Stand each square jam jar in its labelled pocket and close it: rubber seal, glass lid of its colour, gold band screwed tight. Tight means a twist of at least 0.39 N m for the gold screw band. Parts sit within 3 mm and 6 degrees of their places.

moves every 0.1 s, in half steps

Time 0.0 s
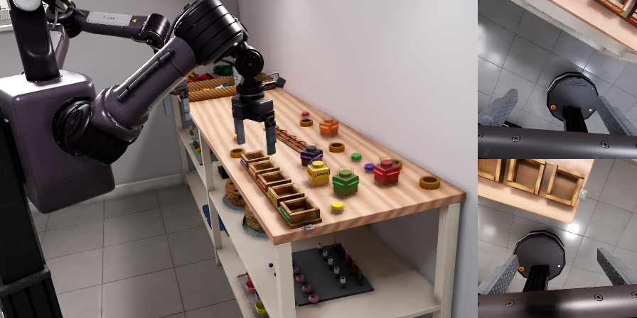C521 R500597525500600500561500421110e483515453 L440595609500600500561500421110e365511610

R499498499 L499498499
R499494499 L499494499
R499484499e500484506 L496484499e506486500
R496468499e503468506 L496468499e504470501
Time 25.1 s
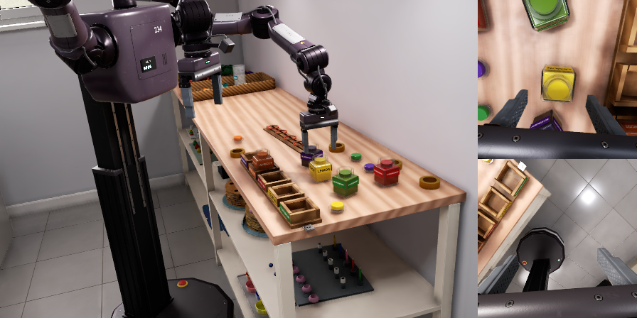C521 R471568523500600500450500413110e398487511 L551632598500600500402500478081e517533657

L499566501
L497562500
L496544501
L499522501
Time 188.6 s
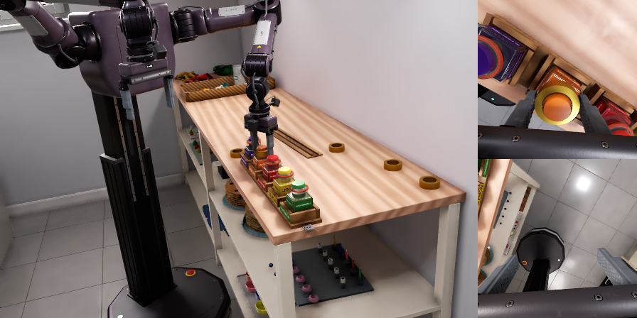C521 R437568530500600500430500429110e364486537 L506634614500600500561500421057e521526676

L496500501500616500490
L494500503501586499490
L494500503501542499490
L494500503500520500490
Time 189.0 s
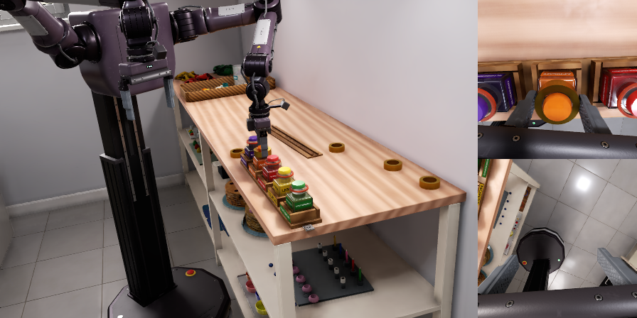C521 R437568530500600500430500429110e363486537 L506634614500600500513500401057e521524675

L496500504500512500490
hold
hold
hold
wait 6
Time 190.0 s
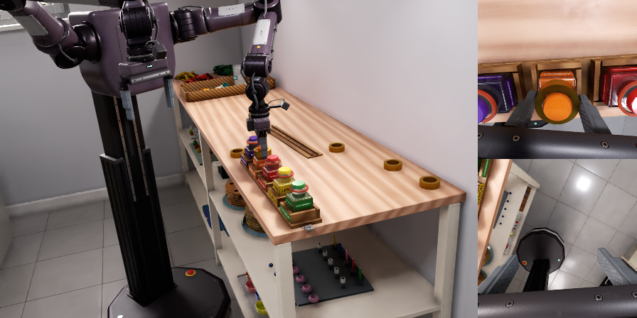C521 R437568530500600500430500429110e363486537 L506634614500600500511500401057e521524675

hold
hold
hold
hold
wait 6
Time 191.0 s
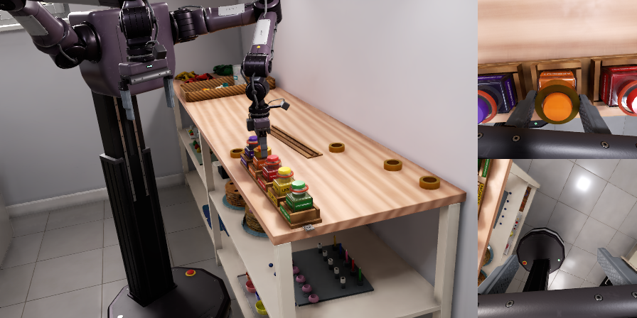C521 R437568530500600500430500429110e363486537 L506634614500600500511500401057e521524675

hold
hold
hold
hold
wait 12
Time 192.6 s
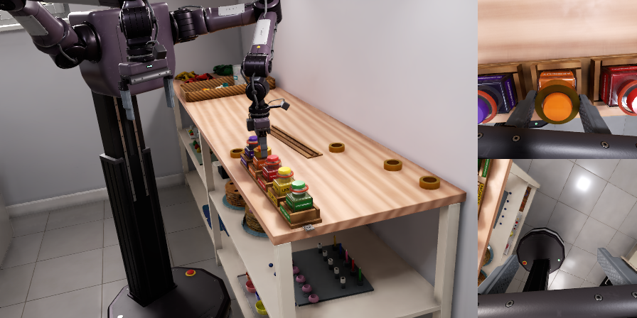C521 R437568530500600500430500429110e363486537 L506634614500600500510500401057e521524675

hold
hold
hold
hold
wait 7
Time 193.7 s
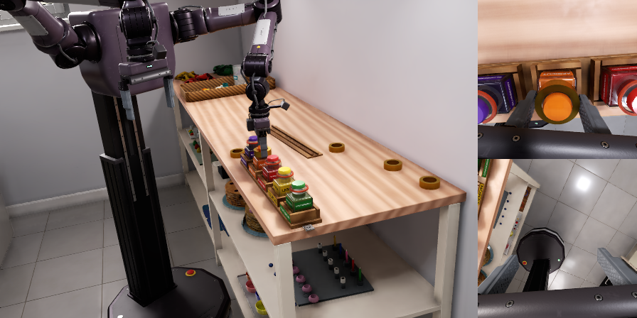C521 R437568530500600500430500429110e363486537 L506634614500600500510500401057e521524675

hold
hold
hold
L497500503500508500513
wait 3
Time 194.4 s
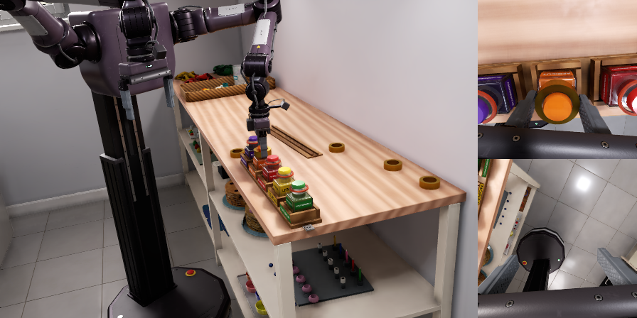C521 R437568530500600500430500429110e363486537 L506634614500600500510500400057e520524674

hold
L499498501
L499488501
L497470500
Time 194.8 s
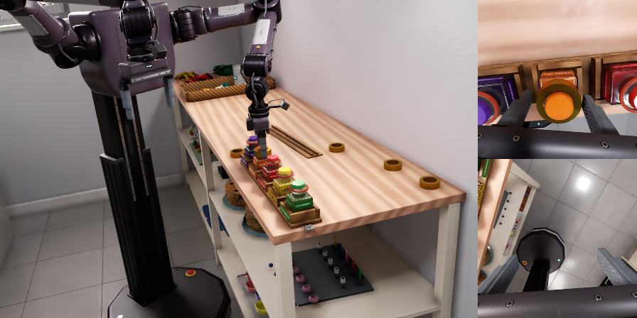C521 R437568530500600500430500429110e364486537 L506634614500600500507500400070e520524675

L499466499500480500500
L500478500500436500500
L500490503500404500500
L499496501500394500500
